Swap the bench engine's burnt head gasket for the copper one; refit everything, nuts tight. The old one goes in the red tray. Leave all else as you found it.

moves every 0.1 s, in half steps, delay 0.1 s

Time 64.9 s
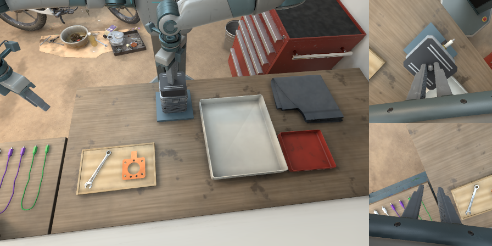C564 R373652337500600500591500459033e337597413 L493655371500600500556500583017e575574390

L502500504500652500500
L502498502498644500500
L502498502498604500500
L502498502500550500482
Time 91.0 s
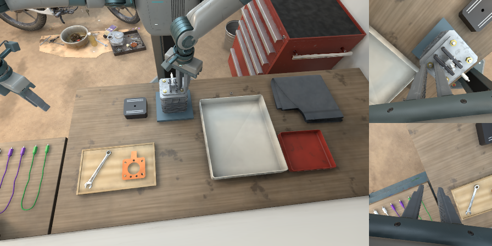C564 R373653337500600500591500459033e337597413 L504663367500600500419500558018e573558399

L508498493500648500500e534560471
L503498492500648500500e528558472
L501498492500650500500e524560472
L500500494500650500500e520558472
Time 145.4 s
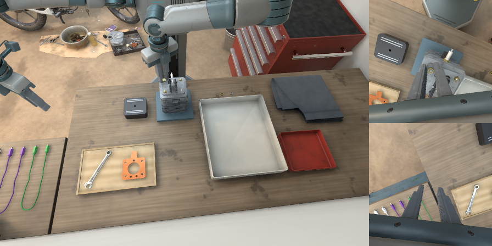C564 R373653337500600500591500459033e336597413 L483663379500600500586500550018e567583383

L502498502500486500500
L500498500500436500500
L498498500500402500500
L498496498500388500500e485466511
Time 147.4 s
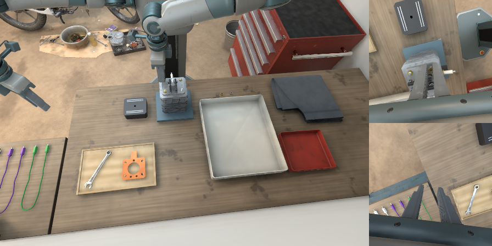C564 R373653337500600500591500459033e337597413 L482660377500600500499500600012e564572387

L555430514
L594444521500498500500e589474541
L631478528500496500500e620492547
L651512533502494500500e636512548
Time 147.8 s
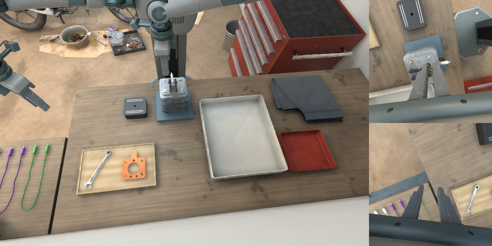C564 R373653337500600500591500459033e337597413 L486651378500600499499501600012e572568392

L647554533502494498500
L633588530502494498500
L610622526
L592640521500494500500e576586502
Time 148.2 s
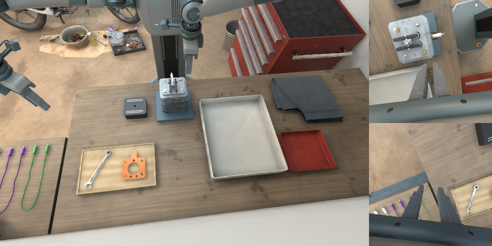C564 R374652337500600500591500459033e337597413 L511656383500600500495500600012e593571399

L582652520e562592497
L576656518500494500500e560594497
L571654517
L563646515500496500500
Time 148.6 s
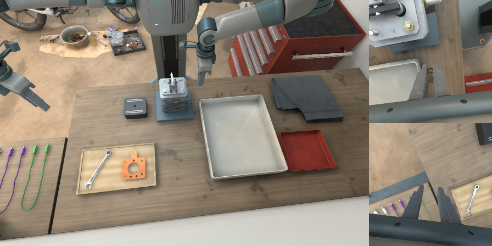C564 R373653337500600500591500459033e336597413 L524676385500600500493500600012e605586399

L547624512498496500500
L529598510
L515564507e503542492
L506536504e500522494
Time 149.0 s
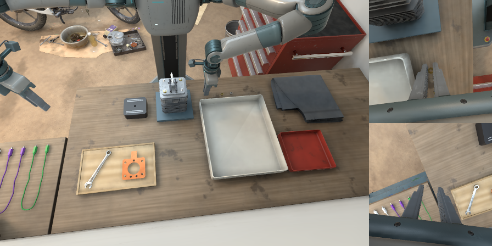C564 R374652337500600500591500459033e336597413 L533699387500600500490500600012e611601399

L502516502
hold
hold
hold
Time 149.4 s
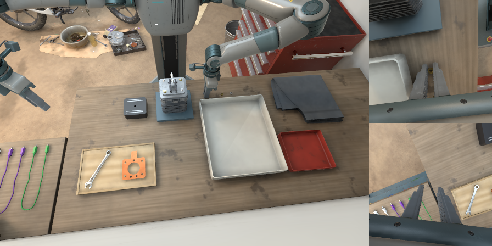C564 R373653337500600500591500459033e336598413 L534706388500600500490500599012e611604398

L502500502500500500510
L502500502500500500506
hold
hold
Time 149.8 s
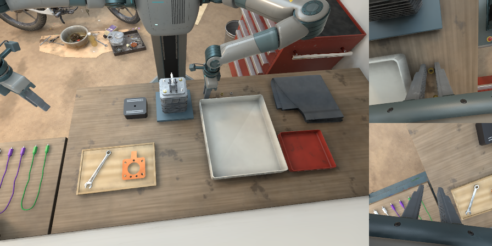C564 R373653337500600500591500459033e336597413 L534706388500600500490500599018e611604398

L500490502
L500478502
L494450498500504500500
L486416495500510500500
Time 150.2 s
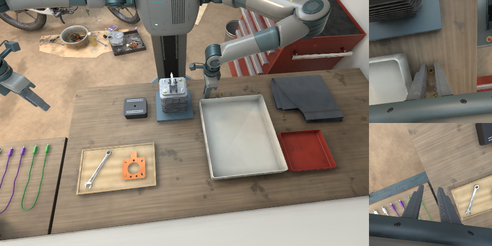C564 R373653337500600500591500459033e336597413 L534705388500600500490500599018e611603398

L471384488500516500500e479422508
L454362481500522500500e464408505
L442354476500526500500e450406500
L434352473500528500500e446412498
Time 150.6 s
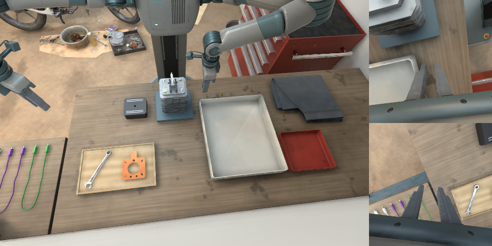C564 R373652337500600500591500459033e336597413 L529686385500600499499501600018e609592400

L429352469500530500500e440418497
L425356468500530500500
L413368464500530500500
L400388457502530500500
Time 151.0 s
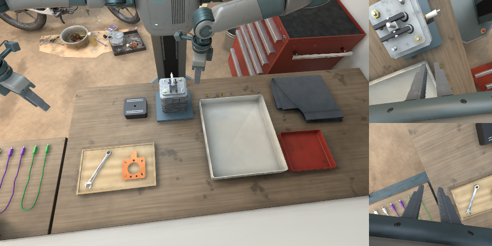C564 R373653337500600500591500459033e336597413 L518663380500600499516501599018e600578399

L384416449502530500500
L369446442500528500500e370484450
L367478442500526502500e368500448
L378504447498524502500
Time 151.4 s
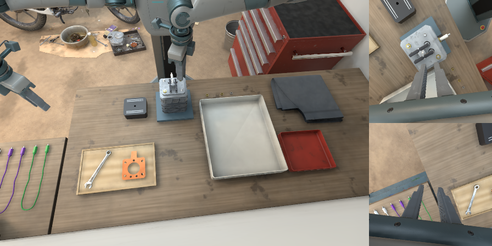C564 R373653337500600500591500459033e336597413 L499649371501600500532499595018e583572394

L407524459498518502500
L444534474498512500500
L475532488
L492520497
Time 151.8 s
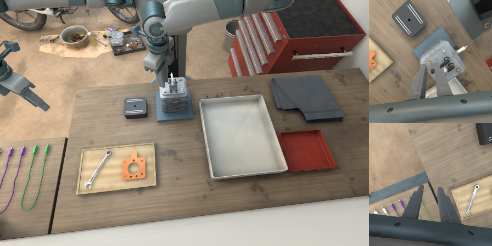C564 R373653337500600500591500459033e336597413 L484653364501600500541499591018e566574387

hold
hold
hold
hold
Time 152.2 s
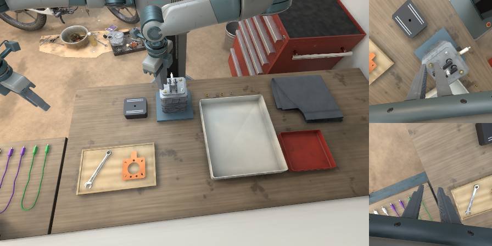C564 R373652337500600500591500459033e337597413 L483654364501600500541500591018e564576386

L502508502
L502520502
L502536504
L502546504
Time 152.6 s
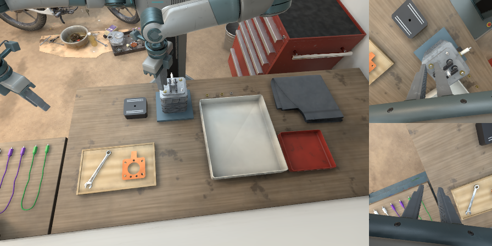C564 R373652337500600500591500459033e336597413 L483656364501600500541500591018e564576385

L502542504
L502532502
L502516502
hold
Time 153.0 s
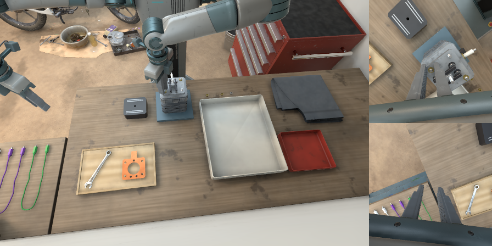C564 R373653337500600500591500459033e336597413 L483662364501600500541500591018e564580384

hold
hold
L502498502500500502482
hold
hold
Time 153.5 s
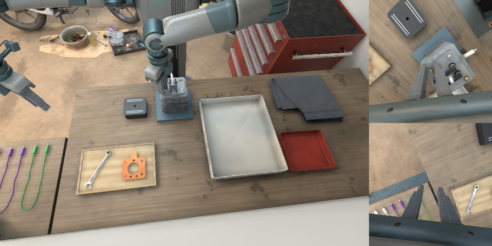C564 R373653337500600500591500459033e336597413 L483664364501600500541500591018e564581383

hold
L502498502500496500500
L502498500500472500500
L500498498500444500500
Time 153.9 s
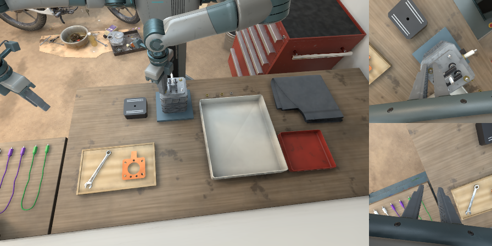C564 R373653337500600500591500459033e336597413 L483664364500600500540500592012e565581383

L500498496498420500500e485474509
L502498496498414500500
L502498498498436500500
hold
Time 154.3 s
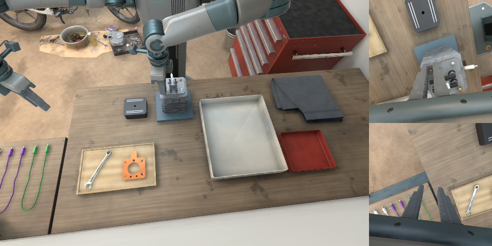C564 R373653337500600500591500459033e337597413 L483663363500600500500500600012e563577385

hold
hold
hold
hold
L502498500500460500500
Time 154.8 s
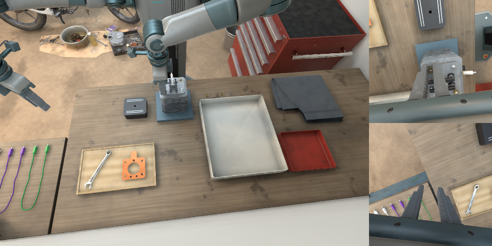C564 R373653337500600500591500459033e337597413 L483663363500600500490500600012e563576385

L504498496500422500500
L504498496500390500500e481466513
L506498496500380500500
L508498495500376500500
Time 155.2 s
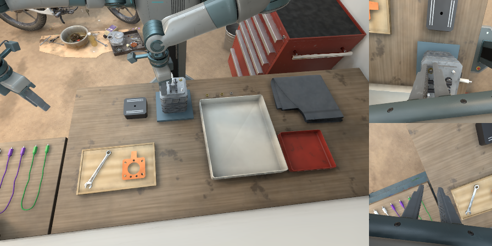C564 R373652337500600500591500459033e337597413 L483663363500600500467500594012e562573386

L508498495500380500500
L508498497500414500500
L504498500498458500510
L500498502498528498506e496508496
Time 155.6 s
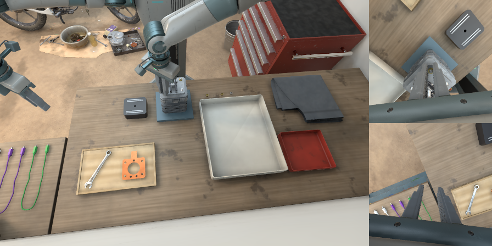C564 R373653337500600500591500459033e336597413 L484663362500600500412499548012e560567389

L498498506498586498500
L497498508500626498500
L497498510500644500500e516550475
L499498510500648500500e516550475
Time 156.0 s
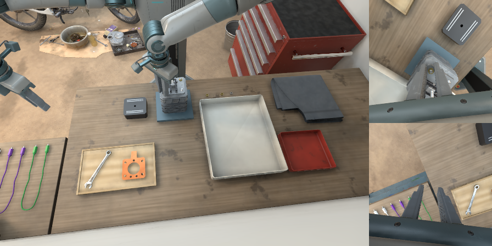C564 R373653337500600500591500459033e337597413 L483663362500600500431501572018e560570388

L499498512500650500500e516550477
L501500512500650500500e514550479
L503500512500650500500
L505498512500648500500
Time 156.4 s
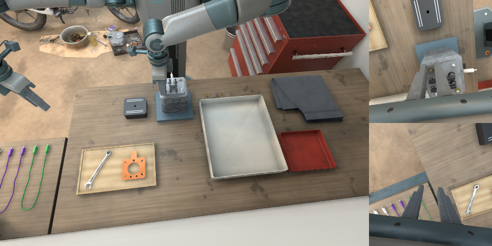C564 R373652337500600500591500459033e336597413 L483663363500600500507500600018e563577385

L507498510500640500500
L507498508500602500500
L504498506500550498482
L500498502500478500500e490490501
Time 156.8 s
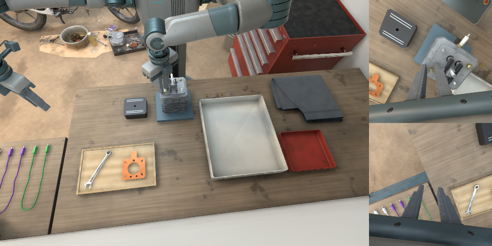C564 R373653337500600500591500459033e337597413 L483663364500600500574501567018e566585382

L498498498500416500500
L498498496500374500500
L498498494500358500500e479460514
L500498494500352500500
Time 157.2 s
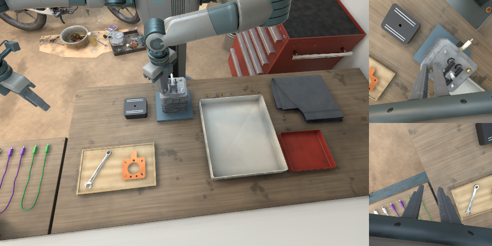C564 R373652337500600500591500459033e336597413 L483663364500600500552500585012e565582383

L501498492500352500500
L503498492498350500500
L505498492498350500500e477452520
L508498493498350500500e476448524
